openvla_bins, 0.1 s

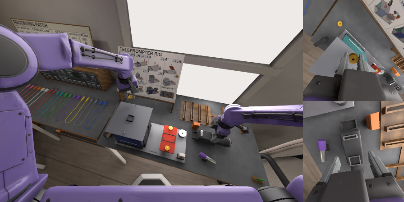R 356 187 638, -1 63 78, 25 -75 61, 76. L -120 -24 624, 0 62 78, 94 -27 21, 25. Base. Head 0 52. Camera 1529, 0 -62 -78

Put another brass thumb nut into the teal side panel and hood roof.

128 128 128 128 128 128 206 131 133 130 127 125 124 0 128 128 128 128 128
